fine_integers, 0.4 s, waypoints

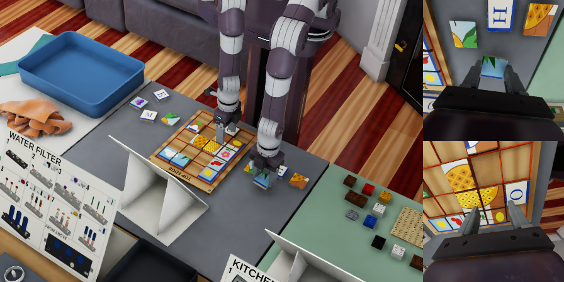R 300 42 53, 0 0 -100, -100 0 0, 62. L 400 249 56, 0 0 -100, 10 99 0, 50. Base. Camera 1512 750 1389, -60 -38 -70, -56 83 3
29956,4200,5341,-22181,22198,-26,6205,40023,24890,5616,-1633,-31348,-57,5005,0,0,0

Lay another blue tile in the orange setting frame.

30609,-10683,5409,-21985,22468,13,6205,44152,10101,5922,-571,-31322,-45,4604,-13,-2,2
